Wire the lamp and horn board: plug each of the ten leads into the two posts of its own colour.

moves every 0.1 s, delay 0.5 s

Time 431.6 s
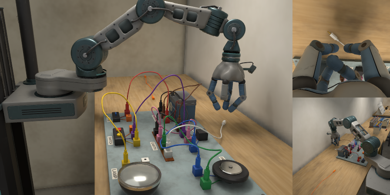C519 R570583464495599490455489411000t500473658i522500657m500477609r477500658e505501481

hold
hold
R500506500
R500513500
R500520499
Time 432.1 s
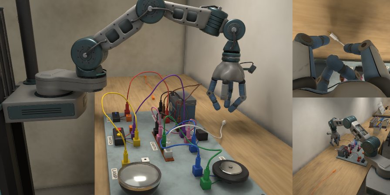C519 R570583464495599491455489411009t500449658i522500657m500477609r477500658e505501481

R500523499
R500521500
R500516500
R500513500
R500511500
R500506500
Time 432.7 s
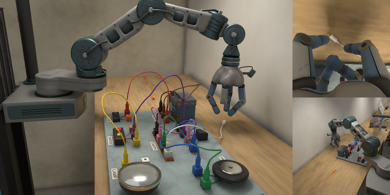C519 R570589464495599490455489411009t500449658i522500657m500477609r477500658e506503480

hold
hold
Rt500499500
Ri491500500r509500500
Rt500498500
